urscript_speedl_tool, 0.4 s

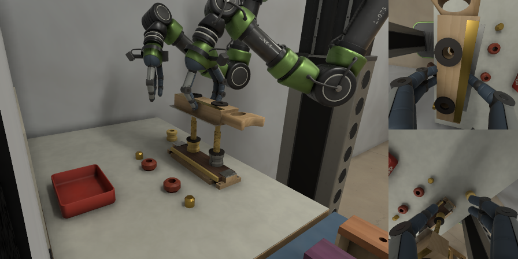R -124 168 805, 0 100 0, 5 0 100, 57, tips 0 -37 145, 12 37 146, -12 36 146. L 32 156 666, 11 99 8, -81 14 -57, 52, tips 0 34 145, 12 -36 146, -12 -36 147. Base. Camera 1203, 1 34 94, 100 -2 0

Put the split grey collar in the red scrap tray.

speedl(in_tool([0.000, 0.000, 0.000, 0.00, 0.00, 0.00]), a=5) # right
rq_move(141) # right
set_thumb([0.000, 0.000, 0.000]) # right
set_index([0.000, 0.000, 0.000]) # right
set_middle([0.000, 0.000, 0.000]) # right
speedl(in_tool([0.002, 0.000, 0.000, 0.00, 0.00, 0.00]), a=5) # left
rq_move(180) # left
set_thumb([0.000, -0.014, -0.005]) # left
set_index([0.000, 0.010, -0.002]) # left
set_middle([0.000, 0.012, -0.002]) # left
set_base([0.000, 0.000, 0.000])
